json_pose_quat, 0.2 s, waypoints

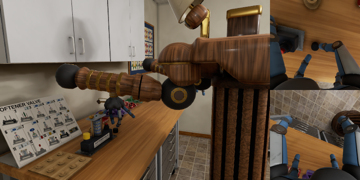R 247 -723 1133, 0 0 -100, 25 97 0, 195, tips 0 -110 179, 109 0 179, 0 109 179, -109 0 179. L 588 -43 1013, 0 0 -100, 90 -44 0, 45, tips 0 32 179, 146 0 157, 0 -33 179, -146 0 158. Base. Camera -104 876 1411, 50 -85 -15, -87 -50 -3
{"right": {"position": [0.247, -0.723, 1.133], "rotation": [0.001, -0.123, -0.992, -0.001], "gripper": 0.195, "thumb": [0.000, -0.110, 0.179], "index": [0.109, 0.000, 0.179], "middle": [0.000, 0.109, 0.179], "ring": [-0.109, 0.000, 0.179]}, "left": {"position": [0.588, -0.043, 1.013], "rotation": [0.001, 0.850, 0.527, 0.000], "gripper": 0.045, "thumb": [0.000, 0.032, 0.179], "index": [0.146, 0.000, 0.157], "middle": [0.000, -0.033, 0.179], "ring": [-0.146, 0.000, 0.158]}, "base": [0.000, 0.000, 0.000]}

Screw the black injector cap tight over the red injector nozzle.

{"right": {"position": [0.248, -0.723, 1.133]}, "left": {"position": [0.588, -0.044, 1.008], "index": [0.145, 0.000, 0.158], "ring": [-0.147, 0.000, 0.157]}}
